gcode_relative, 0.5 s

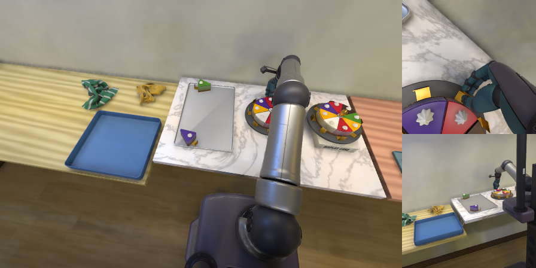R 751 -113 38, -36 -1 -93, 93 1 -36, 5, tips 15 37 124, 23 57 125, 6 57 125, -10 42 59, -22 41 52. Base. Camera 12 164 739, 53 8 -85, 15 -99 0

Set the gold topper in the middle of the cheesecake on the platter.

G91 G1 X-26.0 Y-7.4 Z49.0 A0.3 B-1.7 C0.5 S12.4
M100 (thumb) 0.3 -7.7 0.0
M100 (index) 0.6 6.7 0.0
M100 (middle) 0.5 7.2 0.5
M100 (ring) 0.1 -1.2 5.0
M100 (little) -0.1 -0.5 2.9
